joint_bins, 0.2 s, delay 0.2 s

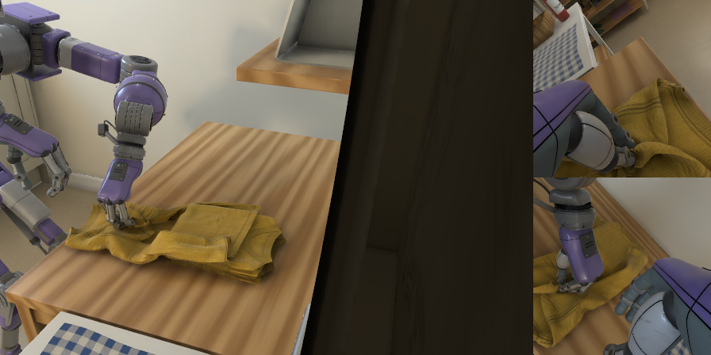R joints 105 65 -54 118 78 -80 24, 507 -220 182, -5 -2 -100, 90 43 -5, 35, tips 15 22 124, 21 72 125, 4 72 125, -12 73 122. L joints 112 12 -84 73 90 -61 -23, 554 -91 36, -2 10 -99, -16 98 10, 0, tips 15 -39 125, 22 -52 126, 8 -52 126, -13 -48 122. Torso joints 324. Base. Camera 1136 -702 592, -32 81 -49, 92 38 3

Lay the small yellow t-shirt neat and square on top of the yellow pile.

128 128 128 128 128 128 128 93 128 128 128 128 128 128 128 128 128 128 128 128 128 127 128 127 128 128 128 53 128 130 128 127 123 127 127 127 127 128 125 128 128 128 128 128
